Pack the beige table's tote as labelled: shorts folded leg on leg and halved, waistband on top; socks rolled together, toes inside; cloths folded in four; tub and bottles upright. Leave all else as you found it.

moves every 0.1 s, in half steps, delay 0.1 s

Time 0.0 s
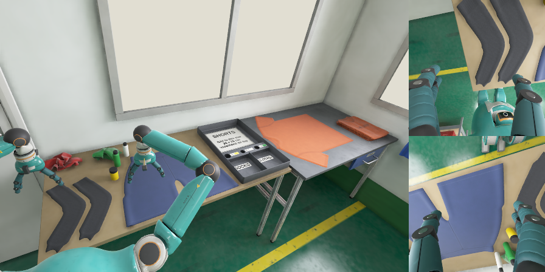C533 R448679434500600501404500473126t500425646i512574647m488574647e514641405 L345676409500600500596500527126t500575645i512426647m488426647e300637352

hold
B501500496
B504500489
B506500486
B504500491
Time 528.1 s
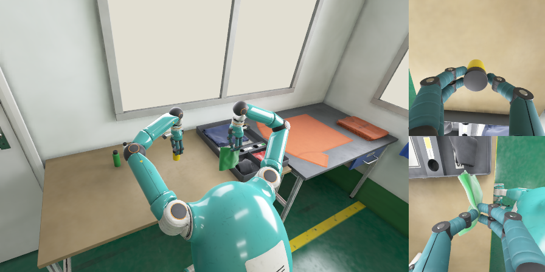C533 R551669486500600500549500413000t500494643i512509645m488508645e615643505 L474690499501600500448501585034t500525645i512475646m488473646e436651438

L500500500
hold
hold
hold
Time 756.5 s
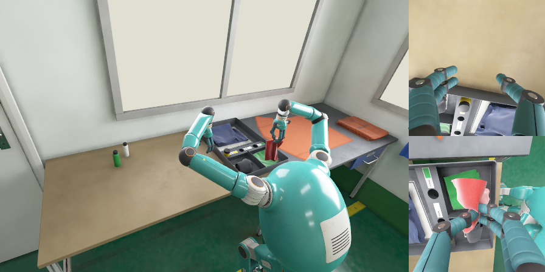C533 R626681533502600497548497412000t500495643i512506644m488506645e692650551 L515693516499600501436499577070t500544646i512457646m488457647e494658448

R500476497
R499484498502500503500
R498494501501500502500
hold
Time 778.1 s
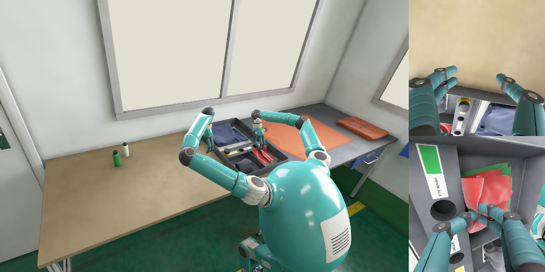C533 R613717556521591464543458420000t500495643i512506644m488506645e673663558 L515693516499600501436499577070t500544646i512457646m488457647e494658448

R504506492499500498500
R504506492496500498500
R504506492
R506506491
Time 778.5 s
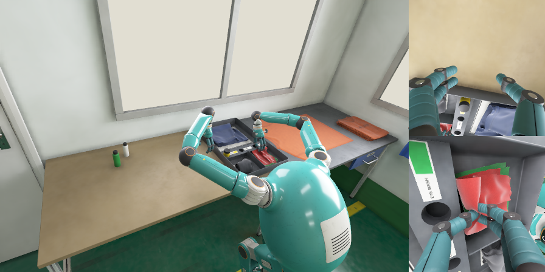C533 R614718554522590462543456421000t500495643i512506644m488506645e674664559 L515693516499600501436499577070t500544646i512457646m488457647e494658448

R506504491
R506504491
R504504492
R506504491
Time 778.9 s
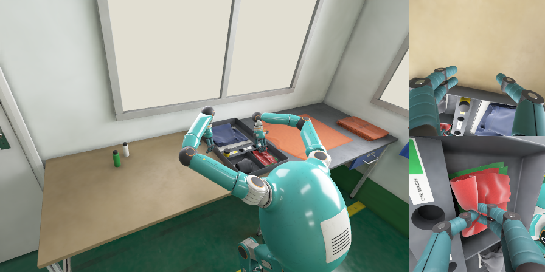C533 R615720552522590462543456421000t500495643i512506644m488506645e675664558 L515693516499600501436499577070t500544646i512457646m488457647e494658448

R506502491503500500500
R506502491
R507502490501500502500
R507502490501500502500
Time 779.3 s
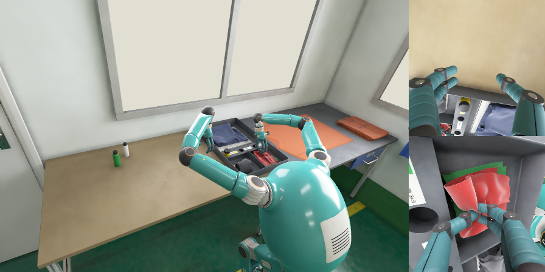C533 R617720550521591463543458421000t500495643i512506644m488506645e678664558 L515693516499600501436499577070t500544646i512457646m488457647e494658448

R506502491503500500500
R504500492503500500500
R504500492
hold
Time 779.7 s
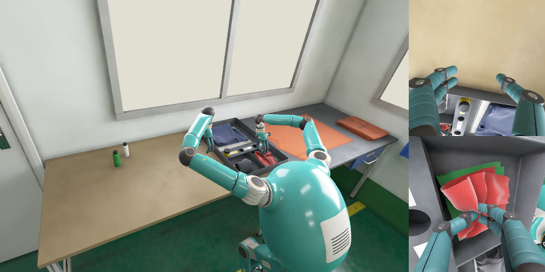C533 R618720548521591465544459420000t500495643i512506644m488506645e679664558 L515693516499600501436499577070t500544646i512457646m488457647e494658448

hold
hold
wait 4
R500494500501500502500 L507494500502500499500t500499500i500501500m500501500
R498484501502500503500 L517488500502502496500
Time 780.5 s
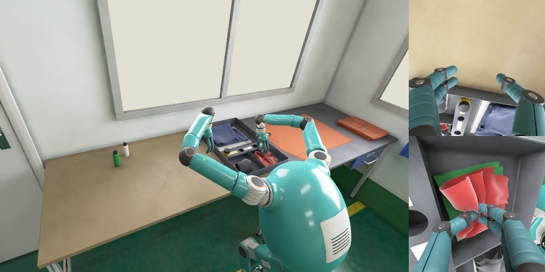C533 R618720548521591465544459420000t500495643i512506644m488506645e680664558 L516692516500600501436499577070t500544646i512457646m488457647e494658448

R500476503505500504500 L527480500504504492500t500496500i500503500m500503500
R500470503505500504500e508478494 L534476500506504491500t500498500i500502500m500502500
R498468501506500505500 L537474500506504491500t500496500i500503500m500503500
R500468500506500505500 L537474500505504489500t500500499i500501500m500501500
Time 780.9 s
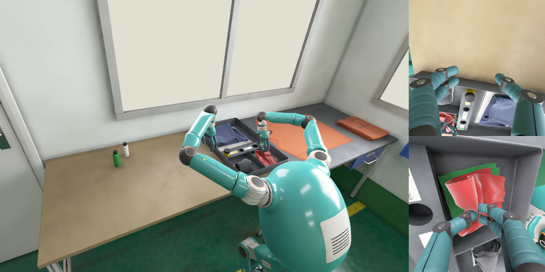C533 R617714548517593469545464418000t500495643i512506644m488506645e681660557 L523687516506600505438500579065t500542646i512459647m488459647e495657448

R502466499508500504500 L540474500505504489500t500499500
R502468496507500502500 L541476502506504491500t500499500
R504468492508500504500 L540478503506504491500t500499500i500501500m500501500
R506470491506500505500 L540480503505504489500
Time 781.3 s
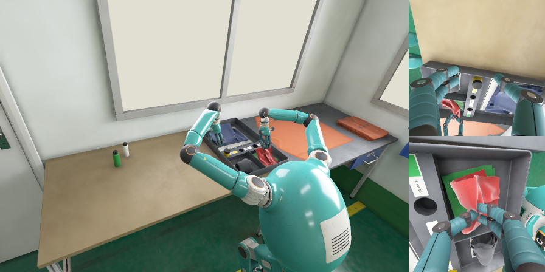C533 R618707547514596475546471416000t500495643i512506644m488506645e684657556 L532682516514599509441501580063t500540645i512460647m488460647e495655450

R507470490506500505500 L541482502505502489500t500496500i500504500m500503500
R508470487508500504500 L541484502506502491500t500499500i500502500m500502500
R508470487507500502500 L542484504506504491500t500496500i500503500m500503500
R508472487507500502500 L542484504506504491500t500499500i500501500m500501500
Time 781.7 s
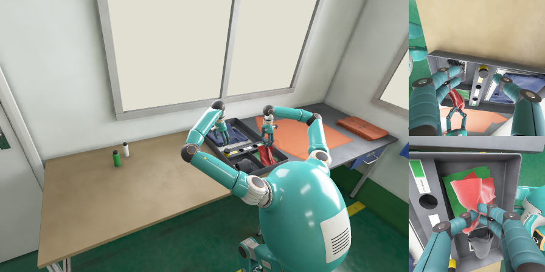C533 R620699544511597480547478415000t500495643i512506644m488506645e687654554 L542678517522597512443502582058t500538645i512463647m488462647e496655451

R507470490506500505500 L544486505507502490500t500499500m500501500
R507470490506500505500e515480489 L544486503507502490500t500499500
R507470490507500502500 L542486504506502491500t500501500i500501500m500501500
R506470488508500504500 L542486507507502492500t500499500
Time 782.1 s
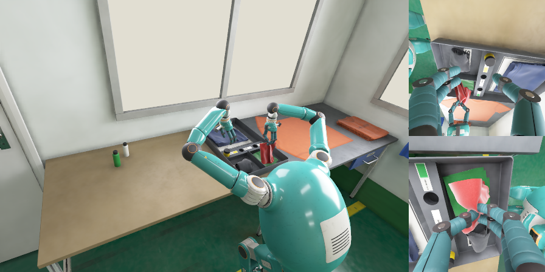C533 R621693542508599485547483414000t500495643i512506644m488506645e689650552 L551675518528595516444502583057t500537645i512463647m488463647e497654453

R506470488508500504500 L544486505506502491500t500496500i500503500m500503500
R506470491508500504500 L545486504506504491500t500498500
R504470492506500505500 L544488505506504491500t500496500i500503500m500504500e506494508
R504470492506500505500 L542490507507502490500t500500501m500502500
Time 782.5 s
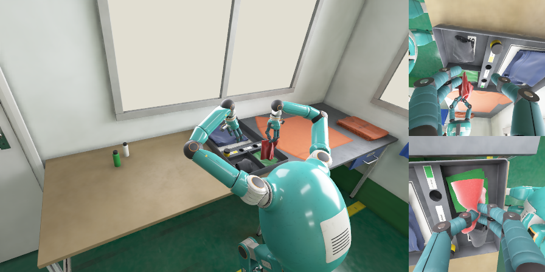C533 R622687540504600491548490413000t500495643i512506644m488506645e692647550 L561672519534592520446502584052t500535645i512465647m488465647e499653456

R501468494505500506500 L543490508509502491500t500501500
R496470495501498512500 L545490507507502492500t500499500m500501500
R490474493499498513500 L545490507506502491500t500500499i500501500
R483476490498500511500 L545492507506502491500t500499500
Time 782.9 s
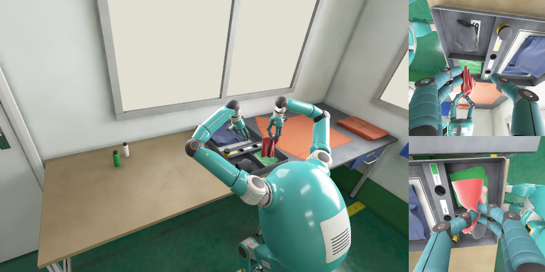C533 R621680539496600493549496413000t500495643i512506644m488506645e693646549 L572669521541588524448501585050t500534645i512466647m488467647e501653459

R477478489498500511500 L543494508506502491500t500496499i500503499m500504499
R477482489498500511500 L543494508506504491500t500499500i500501500m500501500
R477484489498500511500e498490497 L544496510507504492500t500496500i500503500m500503500
R476486488498498511500 L543496508507502492500t500500501i500501500m500501500
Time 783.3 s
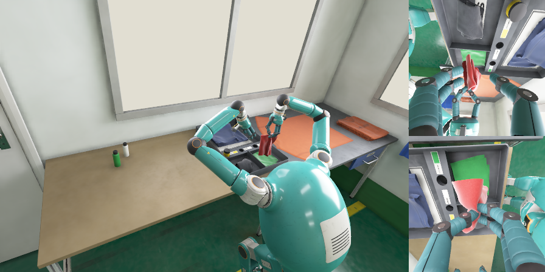C533 R616676537488599492549499413000t500495643i512506645m488506645e692644549 L581668522547584527450500586046t500532645i512468646m488468647e503653463

R483490490499498508500 L532498506505502494500i500501500m500501500
R488494494 L518500504504500495500t500501500
L508500501
hold
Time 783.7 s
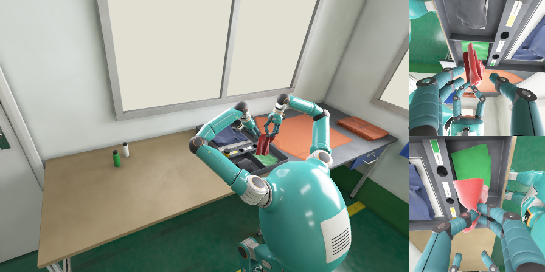C533 R613674535485598492550500413000t500495643i512506645m488506645e691643549 L586668523550582529450500587045t500532646i512469646m488469647e504653465

hold
hold
hold
hold
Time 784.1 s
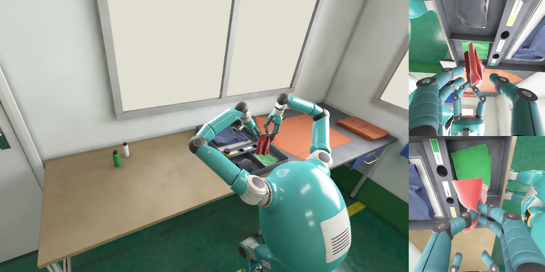C533 R613674535485598492550500413000t500495643i512506645m488506645e691643549 L586668523550582529450500587045t500532645i512469646m488469647e504653465

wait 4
L505502504502502499500i500501500
L509506509505504496500i500500501
L515510514507504492500t500496500i500502500m500503500
L517512517510504490500t500497500i500503500
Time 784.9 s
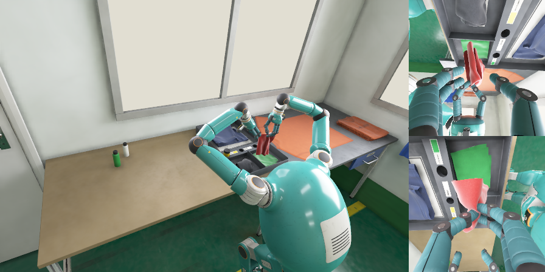C533 R613674535485598492550500413000t500495643i512506645m488506645e691643549 L588669525553579530452499588045t500531645i512469647m488470647e504655466

L517514517512506489500t500495499i500504499m500504499
L519512516512506489500t500498500i500503500m500503500
L520512517510506490500t500496499i500503499m500503499
L519512516511506492500t500499500i500502500m500501500
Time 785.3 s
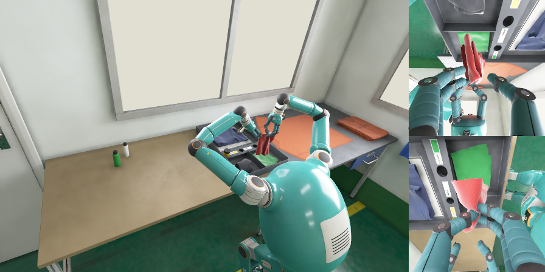C533 R613674535485598492550500413000t500495643i512506645m488506645e691643549 L592672529560572534456495589037t500527645i512473646m488474646e503661467

L514510512510504493500t500497500i500502500m500502500
L508506507505502494500t500501501i500499501m500499501
L502502503i500500501m500500501
hold
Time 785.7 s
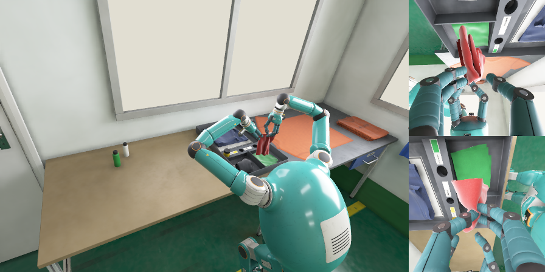C533 R613674535485598492550500413000t500495643i512506645m488506645e691643549 L595673531564568536457493590036t500526646i512473647m488474647e503664468

Lt500501500
hold
L500502500t500499500i500501500m500501500
L504504502501500502500
L508506504502502503500
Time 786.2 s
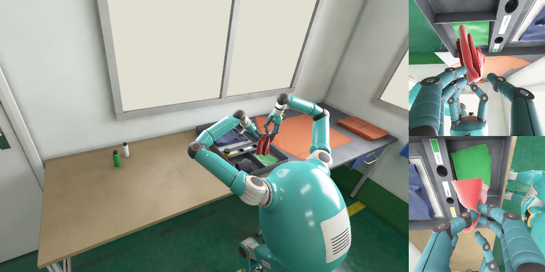C533 R613674535485598492550500413000t500495643i512506645m488506645e691643549 L595674531564568536458492590035t500526646i512474647m488475647e503664468

L510506503502502503500
L510506503502502503500t500498499i500502499m500502499
L510506503t500499500m500501500
L508506504501502502500i500501500
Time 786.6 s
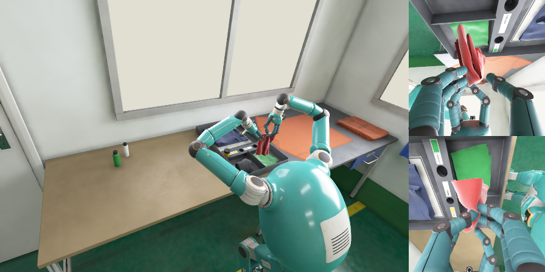C533 R613674535485598492550500413000t500495643i512506645m488506645e691643549 L597675532563569536459490591032t500525645i512476646m488476646e505664470

L508506504502502503500
L508506504502502503500m500501500
L510506503502504503500i500501500
L510504503
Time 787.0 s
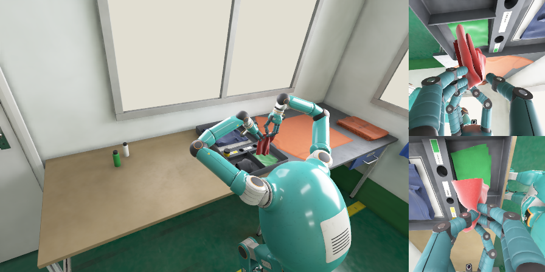C533 R613674535485598492550500413000t500495643i512506645m488506645e691643549 L599677533562570536462488592032t500525646i512476647m488476647e506664471

L510504503501502502500
L510506503502502503500t500499500i500501500m500501500
L510506503502504503500
L508506501502504503500
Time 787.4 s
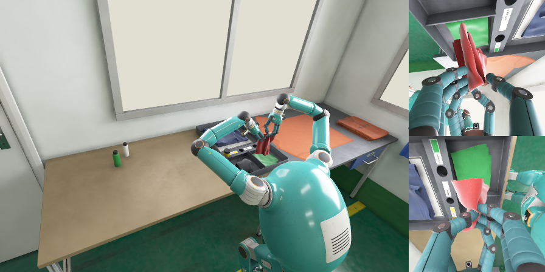C533 R613674535485598492550500413000t500495643i512506645m488506645e691643549 L601677533561571535463486592031t500524646i512477647m488477647e507664473

L504504502
hold
L500500500
Lt500497500i500503500m500503500
Lt500496499i500503499m500503499
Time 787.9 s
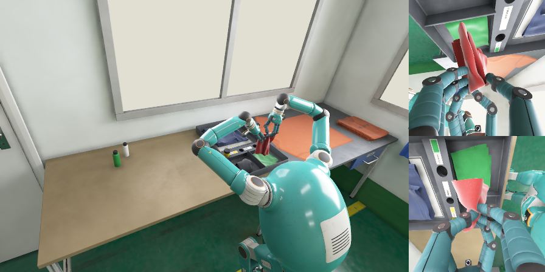C533 R613674535485598492550500413000t500495643i512506645m488506645e691643549 L601678533561571535464485592029t500524646i512477647m488477647e508664474

Lt500498500i500503500m500503500
Lt500496499i500503499m500504499
Lt500493498i500505499m500505499
Li500505499m500505499
Lt500494498i500505499m500505499
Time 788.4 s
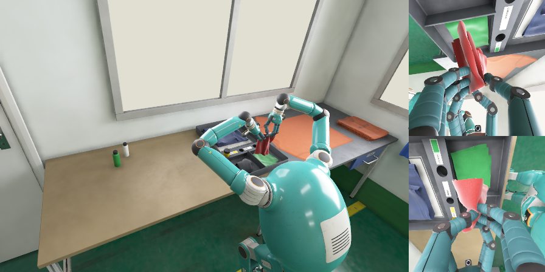C533 R613674535485598492550500413000t500495643i512506645m488506645e691643549 L601678533561571535464485592018t500517644i512482646m488482646e508664474

Lt500491497i500508498m500508498
Lt500489496i500510497m500510497
Lt500484493i500514495m500514495
Lt500486494i500512495m500513495
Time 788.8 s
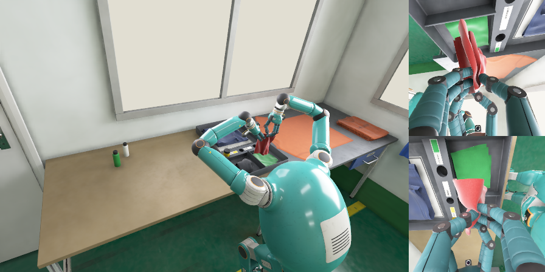C533 R613674535485598492550500413000t500495643i512506645m488506645e691643549 L601678533561571535464485592001t500508641i512490644m488490644e508664474

Lt500486494i500511496m500513495
R500500500 Li500511495m500514494
Lt500486493i500512495m500515494
Li500513495
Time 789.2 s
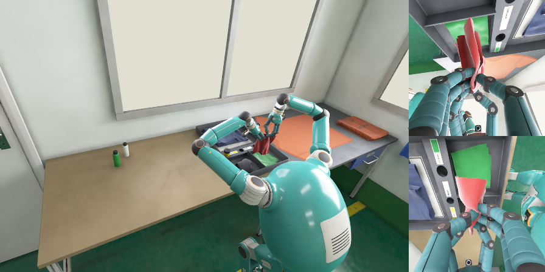C533 R613674535485598492550500413000t500495643i512506645m488506645e691643549 L602678533561571535464485592000t500507642i512491644m488489645e508664474

Lt500485493
Lt500485492m500516493
Li500513494
Lt500484492i500514494m500517493
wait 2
Lt500484491m500518492
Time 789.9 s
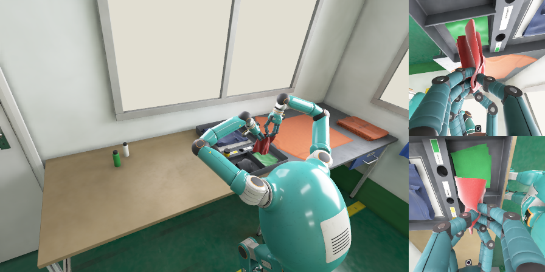C533 R613674535485598492550500413000t500495643i512506645m488506645e691643549 L601678533561571535464485592000t500506643i512492645m488489646e508664474

Lt500483491i500515493
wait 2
Rt500513494i500490496m500490496
Rt500508497i500494498m500494498
Rt500505498i500496499m500496499
Rt500503499i500497499m500497499
R501500502t500502499i500498499m500498499
R505500504t500501500i500499500m500499500
